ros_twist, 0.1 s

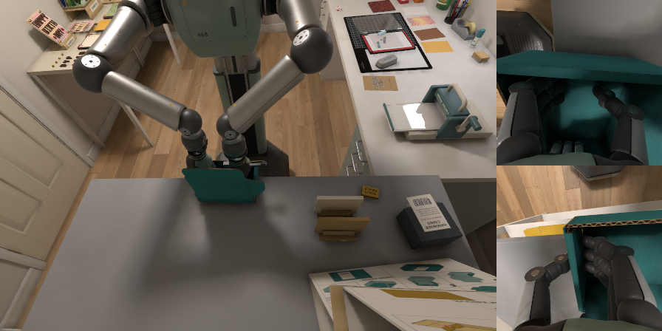R 479 -101 852, 0 -14 -99, 4 99 -14, 5, tips 0 -12 141, 23 11 144, 0 11 145, -23 11 144. L 498 60 839, 0 0 -100, 100 -3 0, 44, tips 0 30 144, 23 -30 146, 0 -31 146, -23 -31 146. Base. Camera 981 195 1666, -56 -12 -82, -5 99 -11

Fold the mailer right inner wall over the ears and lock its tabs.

right_twist: {linear: {x: 0.000, y: 0.000, z: 0.000}, angular: {x: 0.00, y: 0.00, z: 0.00}}
right_gripper: {position: 0.000}
right_thumb: {thumb_x: 0.000, thumb_y: 0.000, thumb_z: 0.000}
right_index: {index_x: 0.000, index_y: 0.000, index_z: 0.000}
right_middle: {middle_x: 0.000, middle_y: 0.000, middle_z: 0.000}
right_ring: {ring_x: 0.000, ring_y: 0.000, ring_z: 0.000}
left_twist: {linear: {x: 0.004, y: 0.001, z: 0.039}, angular: {x: 0.00, y: 0.00, z: 0.00}}
left_gripper: {position: 0.040}
left_thumb: {thumb_x: 0.000, thumb_y: 0.000, thumb_z: 0.000}
left_index: {index_x: 0.000, index_y: 0.000, index_z: 0.000}
left_middle: {middle_x: 0.000, middle_y: 0.000, middle_z: 0.000}
left_ring: {ring_x: 0.000, ring_y: 0.000, ring_z: 0.000}
cmd_vel: {linear: {x: 0.000, y: 0.000}, angular: {z: 0.00}}
